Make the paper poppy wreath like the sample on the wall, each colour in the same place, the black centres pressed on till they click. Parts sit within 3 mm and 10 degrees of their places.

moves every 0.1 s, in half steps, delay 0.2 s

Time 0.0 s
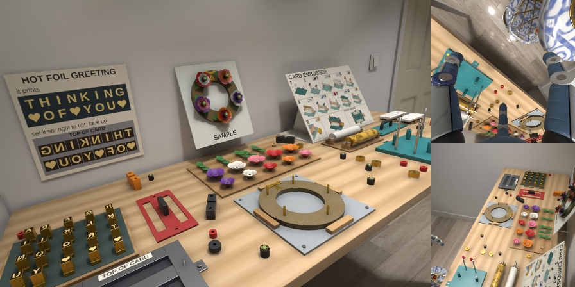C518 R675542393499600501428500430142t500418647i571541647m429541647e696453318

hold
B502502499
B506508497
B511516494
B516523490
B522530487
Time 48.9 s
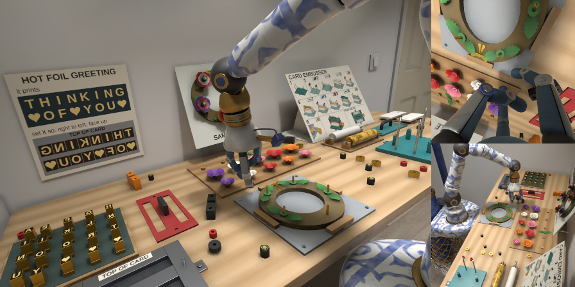C518 R512568387510599510403512477036t500529602i521512647m478512646e563474336

R443502586492516510500
R449502583497508505500
R458502573499504504500
R468502554e466540536
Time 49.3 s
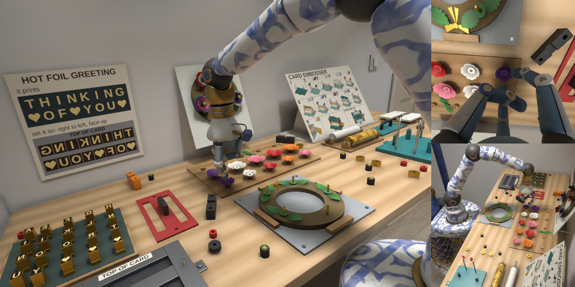C518 R499569403501600500400501495036t500529602i522512647m478512647e551483349

R480500537
R488500518
hold
hold
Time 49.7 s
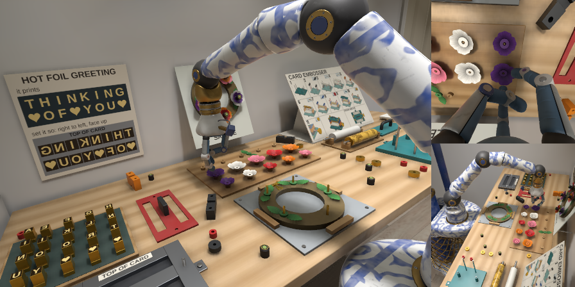C518 R492569414500600500400500496036t500529602i522512647m478512647e546490355

hold
Rt500496510i509505500m491505500
Rt500487523
Rt500486523i509506500m491506500
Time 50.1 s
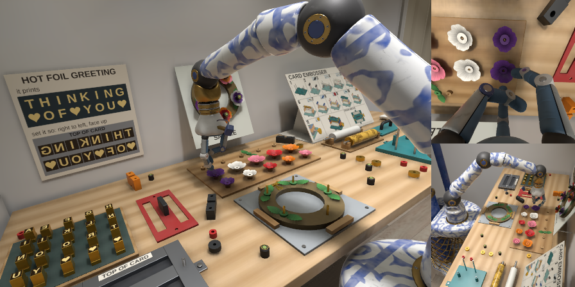C518 R492569414499600500400499496038t500528605i523513647m477513647e546490355

Rt500486516i509505500m492505500
Rt500486512
Rt500485511i504502500m496502500
Rt500487507
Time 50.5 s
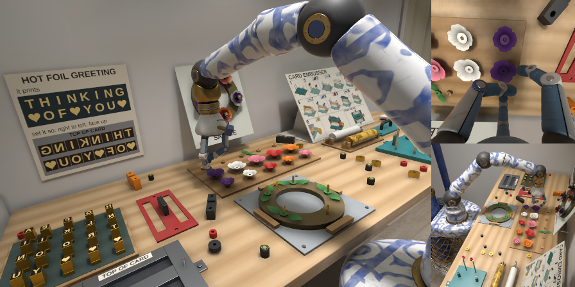C518 R492569414499600500400499496043t500513628i533519647m467519647e546490355

Rt500490502
Rt500490502
Rt500490502
Rt500491501
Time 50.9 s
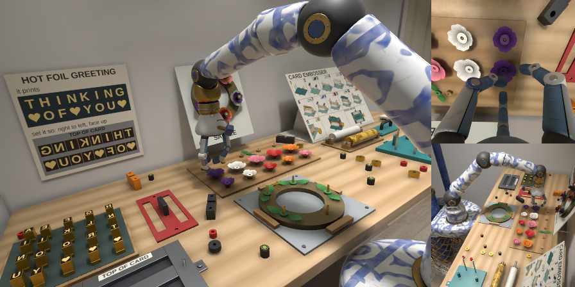C518 R492569414499600500400499496040t500497636i535520647m465520647e546490355

Rt500490501
Rt500477508i493496500m507496500
Rt500475508i498499500m502499500
Rt500478506i501501500m499501500
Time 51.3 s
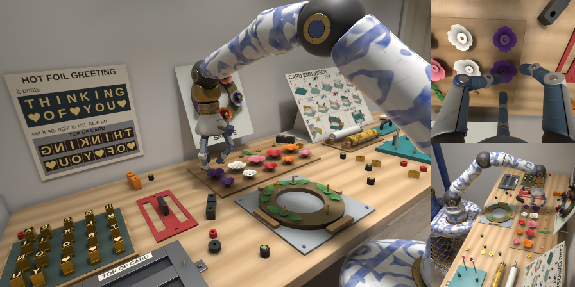C518 R492569414499600500400499496049t500485639i535520647m465520647e546490355

hold
hold
Rt500499500
R500502500
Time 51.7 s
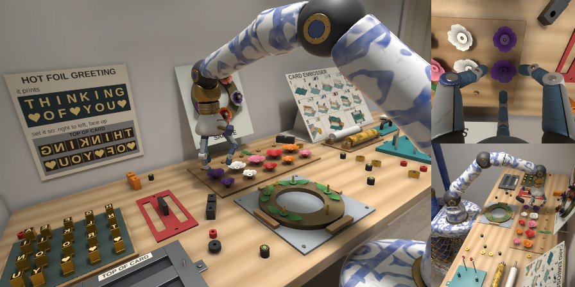C518 R492569414499600500400499496065t500459647i535520647m465520647e546490355

R500514500
R498528500
R498532500
R500528500500500498500
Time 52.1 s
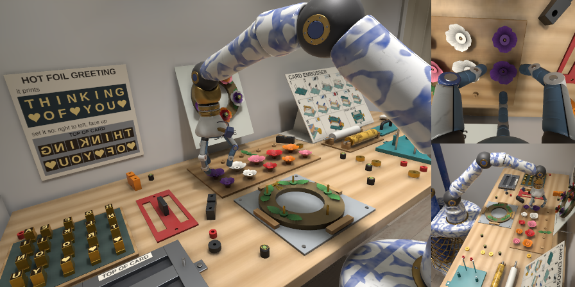C518 R492572414499600500400499496065t500459647i535520647m465521647e545491355

R500516500
hold
hold
hold
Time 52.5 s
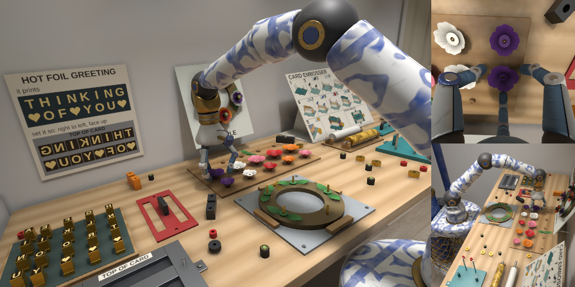C518 R492576414500600500400500496065t500459647i535520647m465521647e544492356

Rt500505500i496497500m504497500
hold
Rt500505500i496497500m504497500
Rt500505500i495498500m504498500
Rt500502500i498499500m502499500
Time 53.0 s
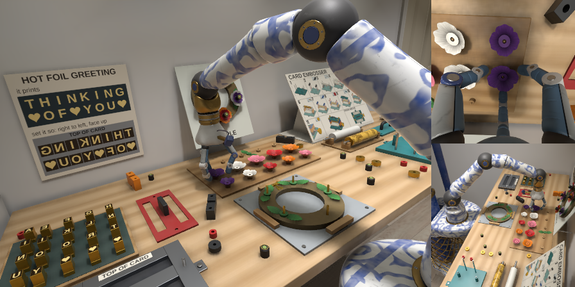C518 R492576414500600500400500496056t500464647i531518647m469518647e544492356

Rt500503499i497498499m503498499
R500490500t500503499i496498499m504498499
R500472500
R512464482
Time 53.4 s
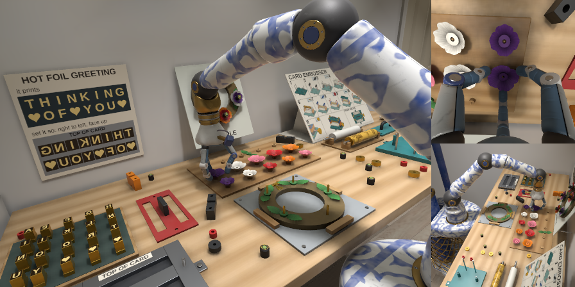C518 R492575414500600500400500496052t500467646i530517646m470517646e544492356

R532470447
R548478420
R554482411
R558486408
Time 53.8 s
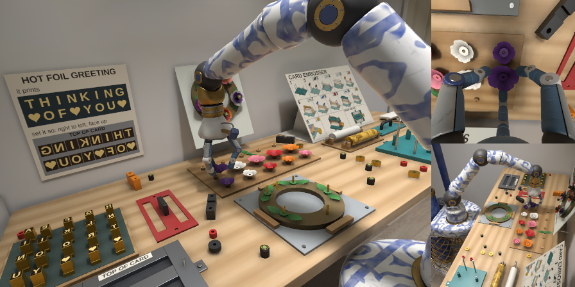C518 R497569404500600501400500496051t500467646i529517646m470517646e551483348

R562488409498498500500
R564488409
R564488411
R561488415498498498500
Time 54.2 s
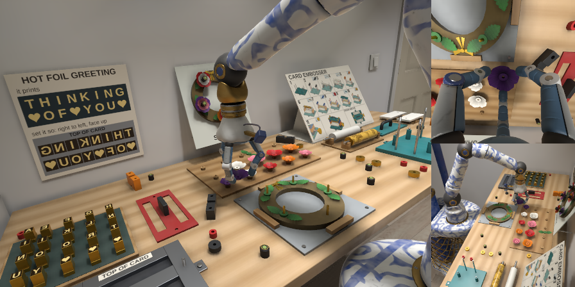C518 R513566383499600501400499495051t500467646i529517646m471517646e567472335

R556490420
R546492436
R534494456
R518496473
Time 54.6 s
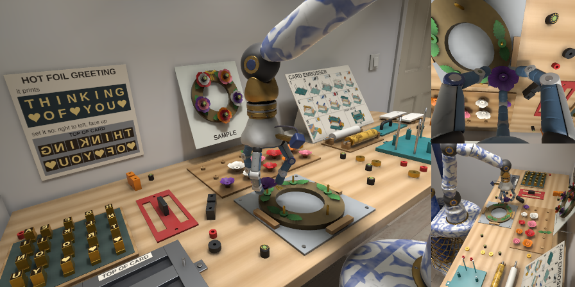C518 R523564369499600501400499494051t500467646i529517646m471517646e583467326

R507498487
hold
hold
hold
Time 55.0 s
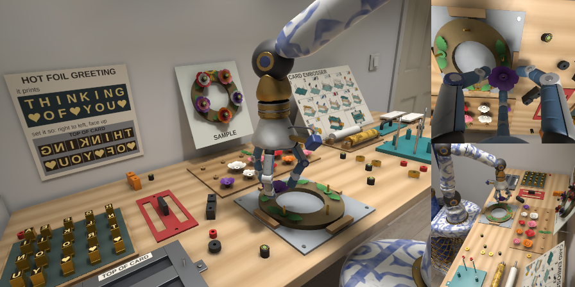C518 R525564365500600500400500494051t500467646i529517646m471517646e587467324

hold
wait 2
R508510490
R515518477500502500500
R518520473
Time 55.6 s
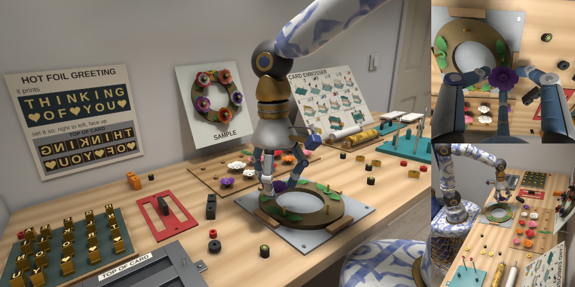C518 R526565364500600500400500495051t500467646i529517646m471517646e587467324

R515518477500502500500
R509514488i498498500
R502510498
R497510505
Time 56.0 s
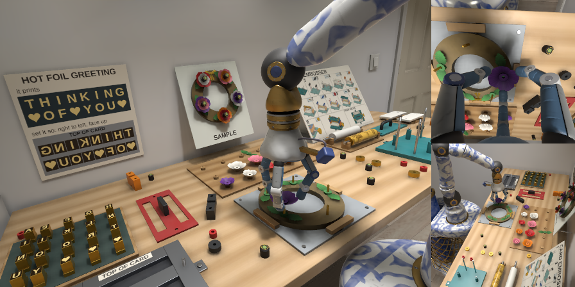C518 R529569360500600500400500496051t500467646i529517647m471517646e590466323

R497510505
R500512502
R500516500
R500518500
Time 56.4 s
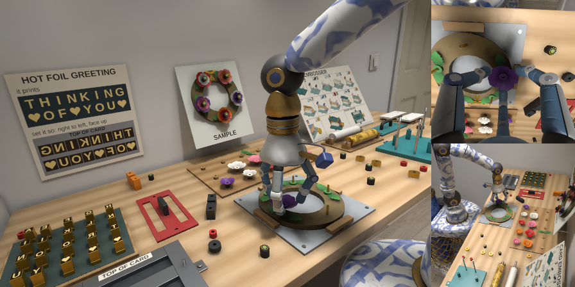C518 R529571361500600500400500496050t500467646i529516647m471517646e588466324

R500518500m502498500
hold
R500502500
hold
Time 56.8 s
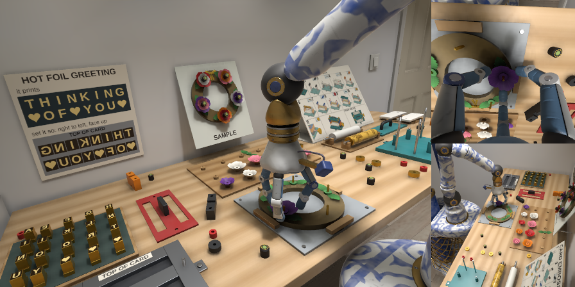C518 R529574361500600500400500496050t500467646i529516647m471517647e586467324

hold
Rt500501500i499499500m501499500
Rt500501500i500500501m500501500
Rt500499500i501501500m499501500
Rt500498500i501501500m498501500
Rt500497500i502501499m498501500
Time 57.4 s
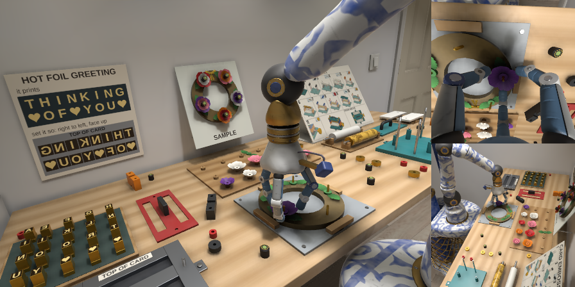C518 R529574361500600500400500496052t500466647i530517648m470517647e586467324

Rt500497500i503501500m497501500
Rt500495500i506503500m495503500
hold
Rt500497500i503502500
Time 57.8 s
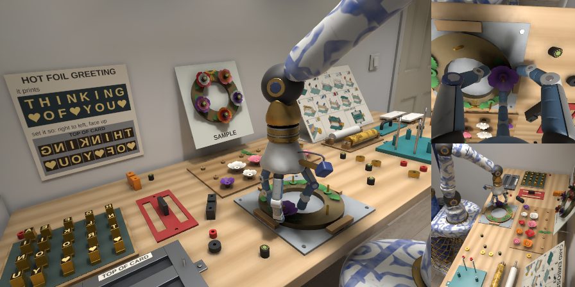C518 R529574361500600500400500496057t500463647i532518647m468518647e586467324

hold
R500490500t500499500
R500474502
R494464519500504500500
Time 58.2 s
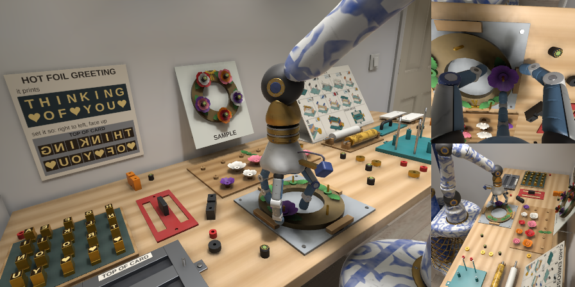C518 R529574361500600500400500496065t500460647i535520647m464520647e586467324

R485466550500510500500
R477478579500516500500
R474494593500520500500
R471502598500520500500
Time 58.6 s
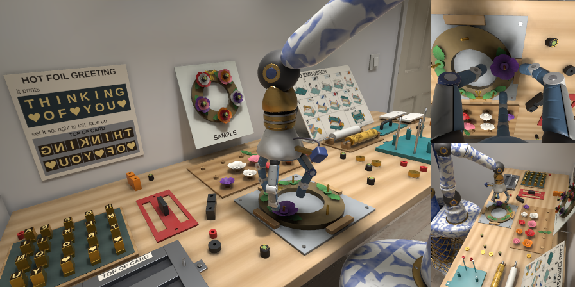C518 R526567370500600500400500503066t500459647i536520647m464521647e583467327

R470504600502520500500
R470504600502520500500e431526545
R471504598502520500500
R469506598502520500500
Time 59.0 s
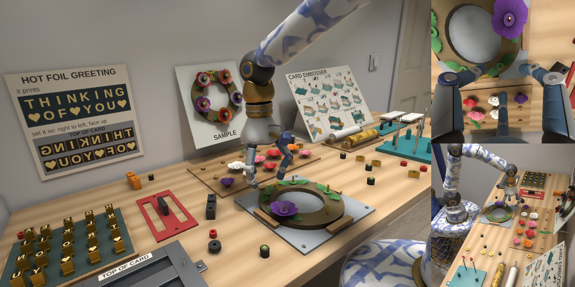C518 R519567392500600499402501518066t500459647i535520647m464521647e568472337

R472506600502522500500
R473504597502520500500
R476504585502518502500
R479504569502514502500
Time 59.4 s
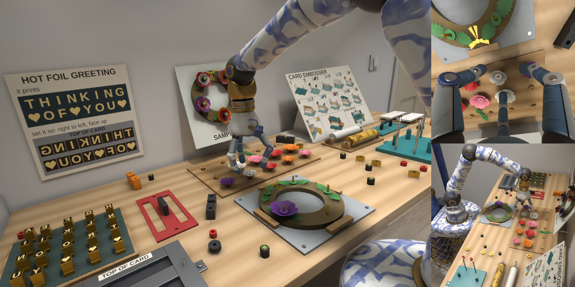C518 R514568410501600499405501531066t500459647i535520647m464521647e556481349

R485502550502510500500
R490500529504506501500
hold
R500500502
